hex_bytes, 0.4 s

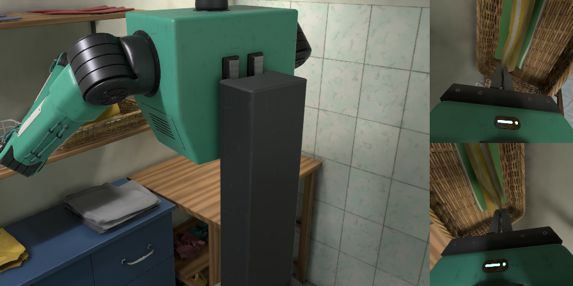R -385 438 1566, -44 80 40, -58 -59 55, 5. L -546 440 1389, -42 81 41, 60 59 -55, 4. Base. Camera 894, 0 38 92, 100 0 0

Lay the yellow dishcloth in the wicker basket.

7F47298398D07FF804F9C8098DA8387427FE801FBB800800800
